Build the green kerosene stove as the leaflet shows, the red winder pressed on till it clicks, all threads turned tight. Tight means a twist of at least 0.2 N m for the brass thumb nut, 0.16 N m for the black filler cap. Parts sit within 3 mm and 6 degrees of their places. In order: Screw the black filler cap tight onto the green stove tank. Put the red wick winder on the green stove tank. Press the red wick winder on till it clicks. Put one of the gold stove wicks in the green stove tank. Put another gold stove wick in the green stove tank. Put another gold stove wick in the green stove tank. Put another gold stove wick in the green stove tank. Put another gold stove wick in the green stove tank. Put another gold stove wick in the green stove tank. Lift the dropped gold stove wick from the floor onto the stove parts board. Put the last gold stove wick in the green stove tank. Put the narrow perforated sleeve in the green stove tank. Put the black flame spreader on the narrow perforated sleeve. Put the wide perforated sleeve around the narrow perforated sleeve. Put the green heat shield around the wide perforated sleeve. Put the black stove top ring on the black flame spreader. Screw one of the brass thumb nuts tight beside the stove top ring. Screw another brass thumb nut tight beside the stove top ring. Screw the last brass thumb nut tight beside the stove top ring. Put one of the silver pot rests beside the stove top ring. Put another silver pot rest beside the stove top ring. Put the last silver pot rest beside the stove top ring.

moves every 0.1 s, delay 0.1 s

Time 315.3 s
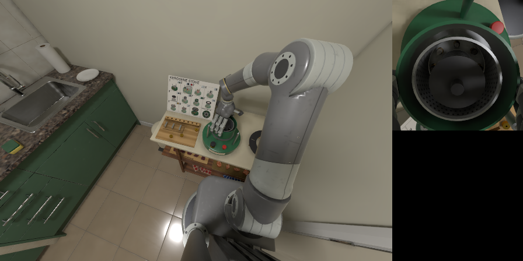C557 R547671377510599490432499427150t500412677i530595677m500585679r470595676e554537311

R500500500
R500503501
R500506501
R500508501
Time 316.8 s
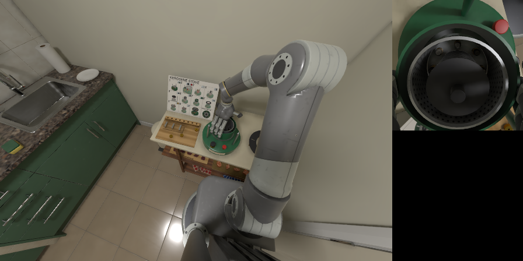C557 R547675377510599491432500427152t500410677i530592677m500588679r470593677e554538313

hold
Rt500499500
Rt500499500
R500499500t500503500i500497500m500497500r500497500
R500489500t500512500i500488500m500488500r500488500
R500476500t500512500i500488500m500488500r500488500
R501460500t500499500i500488500m500502500r500488500
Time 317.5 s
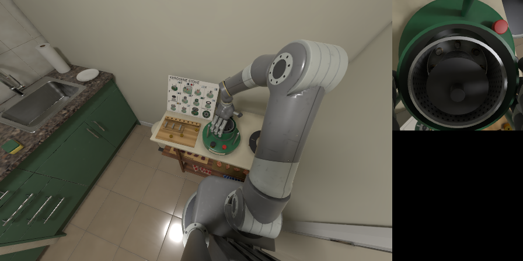C557 R547673377510599491432500427152t500412676i530585678m500587678r470585678e554537312

R502449500500501500500t500496501i500501501r500488500
R509456496500507500500t500506502i500498501m500494501r500500501
R519473491501514499500t500517505i500495502m500488502r500502501
R535491485503525499500t500521504i500490502m500486502r500497502
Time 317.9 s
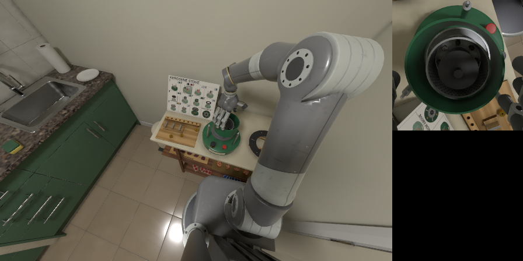C557 R549654377509599491429500430152t500410676i530580678m500586678r470573678e554531302

R549501479504536499500t500498498i500500499m500501499r500500499
R557505474504542499500t500501497i500495499m500496499r500492499
R559506473505544498500t500503497i500492499m500493499r500492499
R559506473505544498500t500509498i500490499m500490499r500490499
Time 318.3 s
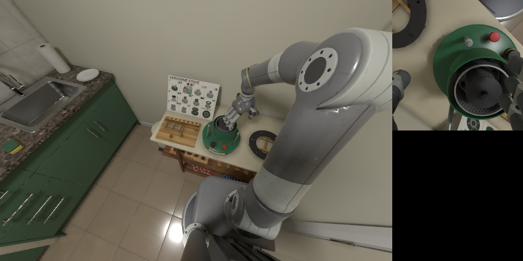C557 R568653368507600493404504473133t500421677i530574679m500577679r470573679e556527293

R559505473504543499500t500510499i500489499m500490499r500489499
R559505474503543499500t500509500i500489500m500489500r500488500
R559506474503544499500t500507500i500487500m500488500r500488500
R558506473503544500500t500507500i500494500m500488500r500494500
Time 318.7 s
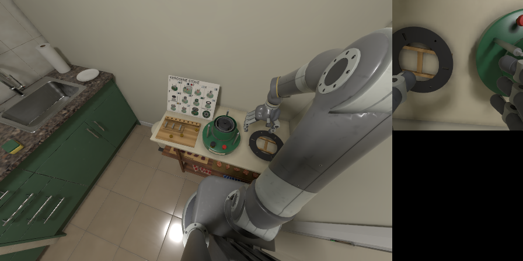C557 R594656356504600496408506540109t500432676i530561678m500564678r470559678e561525288

R558506473503543500500t500508500i500495500m500490500r500495500
R557512474503542500500t500509500i500496500m500495500
R555520476502540500500t500510500m500497500
R546533480502533500500t500503500i500497500m500497500r500496500
